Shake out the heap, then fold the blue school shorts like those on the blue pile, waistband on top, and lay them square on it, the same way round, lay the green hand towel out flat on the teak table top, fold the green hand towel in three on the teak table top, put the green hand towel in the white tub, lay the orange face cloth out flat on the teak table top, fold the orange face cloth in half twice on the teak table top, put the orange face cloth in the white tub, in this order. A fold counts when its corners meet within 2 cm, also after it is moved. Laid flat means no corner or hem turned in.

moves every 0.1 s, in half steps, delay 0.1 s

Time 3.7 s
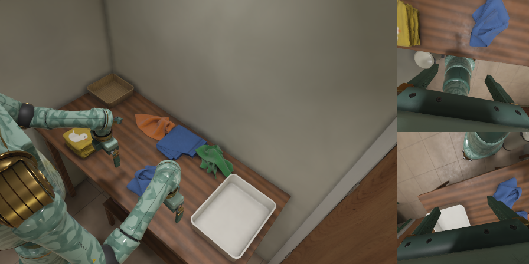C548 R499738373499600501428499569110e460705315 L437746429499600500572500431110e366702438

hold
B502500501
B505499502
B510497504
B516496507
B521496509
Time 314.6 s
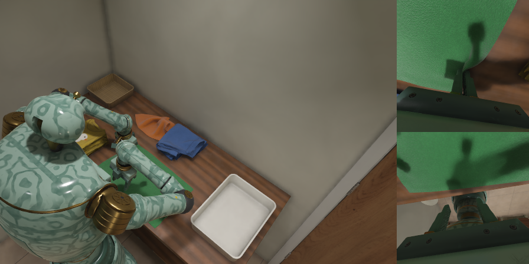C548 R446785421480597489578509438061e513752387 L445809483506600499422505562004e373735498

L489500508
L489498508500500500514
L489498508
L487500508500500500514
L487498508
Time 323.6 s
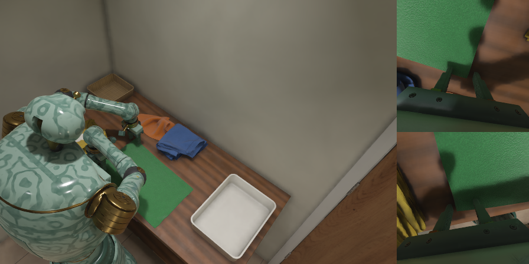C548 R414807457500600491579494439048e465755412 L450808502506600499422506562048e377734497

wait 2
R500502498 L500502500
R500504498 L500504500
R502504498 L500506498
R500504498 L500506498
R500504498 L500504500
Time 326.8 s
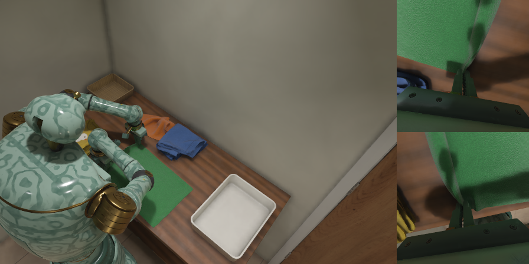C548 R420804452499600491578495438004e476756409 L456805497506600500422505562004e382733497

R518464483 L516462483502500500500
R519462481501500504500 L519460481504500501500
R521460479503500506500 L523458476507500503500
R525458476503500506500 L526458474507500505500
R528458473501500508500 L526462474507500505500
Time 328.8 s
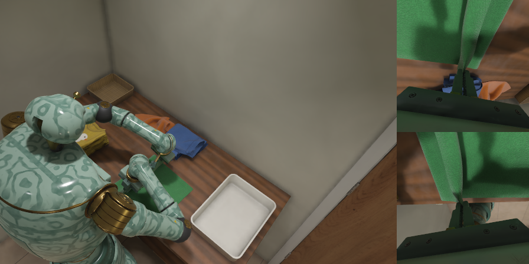C548 R453796419468595504575529441004e511766359 L489796465490594532424472559004e429727468

R512534486503500506500 L512534488507502503500
R510532488505500505500 L509532491505500503500
R509528493 L507526493505500503500
R503516495502500502500 L505516495
hold
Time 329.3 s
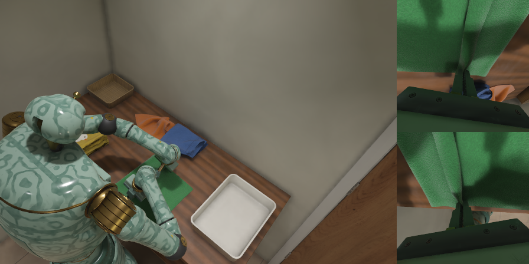C548 R456804416463593507574534442004e508769349 L492805462486592536426466558004e432732459

R498500500
L498498500
hold
hold
R504500497500500502500 L498502500
R507502493 L498504500502500500500
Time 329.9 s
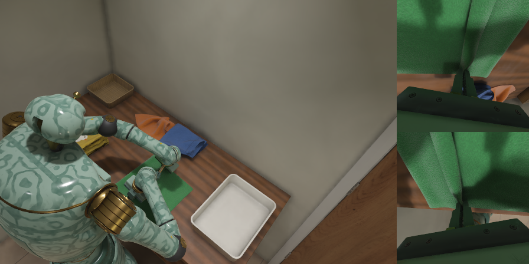C548 R456804416463593507574534442004e508768348 L492805462487592536426466558004e432732459

R507504493 L498504500
R507506493 L498504500
R505506495 L498506500
R503504495
R502502498 L500502500
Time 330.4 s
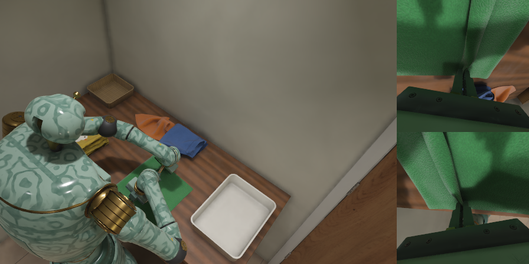C548 R458806415462592507574535442004e509768346 L491807462487592537426466558004e432732459

hold
hold
hold
R506498497497500496514 L504498497498500498514
R509496495495498493528 L509498493495500495528
R511496490493498491500 L511498490495500493500
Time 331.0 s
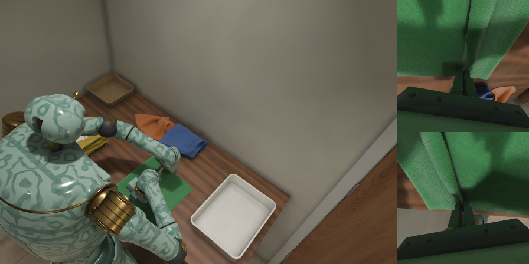C548 R459806414464593506574532442031e510767347 L492807462488593536426467558027e432732459

R514498488490500489512 L512500488492500489513
R518496487490500487500 L518498483490500487500
R520494485490500487504 L519498481488500486504
R524492482490500485500 L523494480488500486500
R523488480488500486500 L525488480490500485500
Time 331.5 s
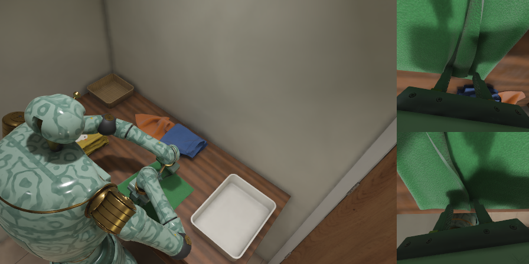C548 R464805410475597498577519440048e514764350 L496806458498596528423481561048e431732462

R523480480488500486500 L525478478490500485500
R522472483490500485500 L519470481490500485500
R514460488490500487500 L514460486490500485500
R511450492490500489503e528464540 L511452490490500489503e492474527
R507450495 L507450495495500495500
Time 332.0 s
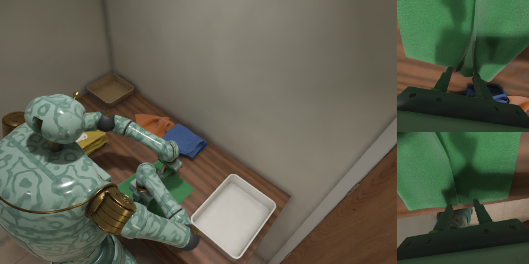C548 R469797406488598488579502438048e522755358 L502798453511598518421497562048e429728467

R503456495 L503456493498500498500
R501474496 L499474496
hold
R498498500
hold
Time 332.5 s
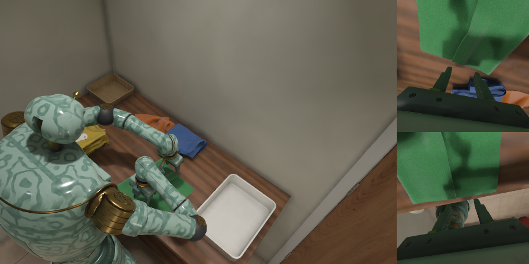C548 R470790405489598486579500439051e525751361 L503791452512598516421500562051e429725469

hold
hold
hold
L485500510500502500493
L469504523498504502485
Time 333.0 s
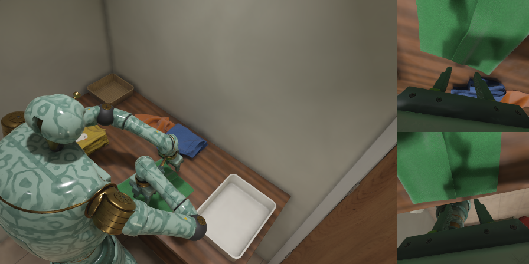C548 R470790405489598486579500439051e525751361 L502791453512598516422499562046e428725470

L460510530496506503500
L458518531495506505492
L460526530495506505500
L465534525495506505494
L472544518493506507500
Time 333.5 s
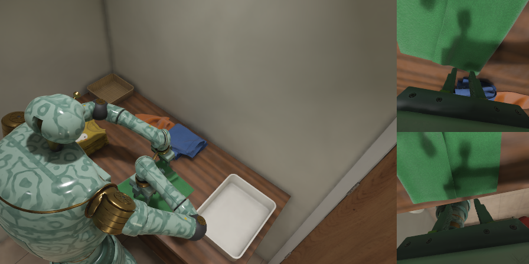C548 R470790405489598486579500439051e525751361 L491797461509599511425499566022e419729479

L480550513493506507500
L489548506
L496538503
L500522500
hold
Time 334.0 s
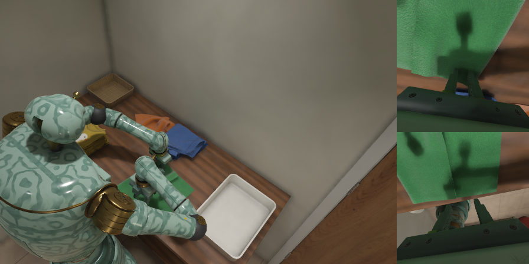C548 R470790405489598486579500439051e525751361 L489808463506599508427499568022e417735477

hold
hold
hold
L498500500
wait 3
L500502500
hold
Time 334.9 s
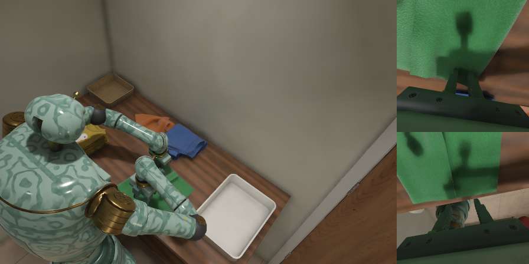C548 R470790405489598486579500439051e525751361 L489808463507599508427499568022e417735477

hold
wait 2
L496500501
L494500501500498500500
L490502503500496500500
L488500504500496500500
